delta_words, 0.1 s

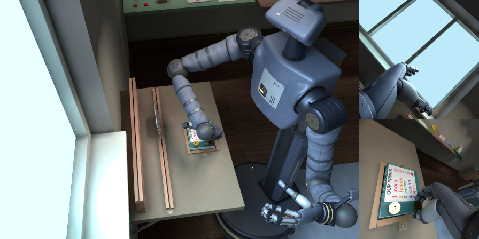R 120 1267 964, 1 100 0, 43 0 90, 24, tips 15 27 125, 23 66 125, 7 66 126, -10 40 66, -22 39 59. L 262 870 462, -81 -13 58, 54 26 80, 96, tips 15 12 123, 21 -106 124, 4 -106 125, -13 -107 122, -28 -104 102. Camera 1313, -1 75 66, 100 2 0

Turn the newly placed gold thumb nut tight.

R up 1 ccw 17 close 7t500503500i500495500m500496500r500500500l501500499 L right 0 tipaway 0
